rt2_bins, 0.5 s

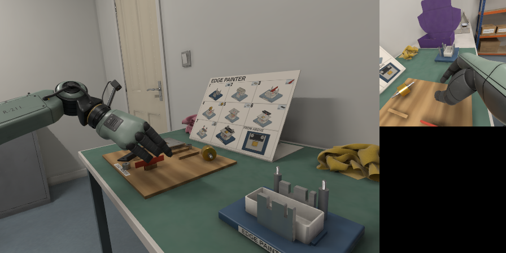R 627 -128 83, 67 -13 -73, -17 -98 2, 14, tips 20 33 149, 21 79 150, 8 52 90, -13 48 80. Camera 310 -566 251, 68 70 -20, 71 -70 -7

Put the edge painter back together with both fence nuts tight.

0 130 185 124 130 123 128 242 128 132 127 128 123 127 128 128 127 128 128 127
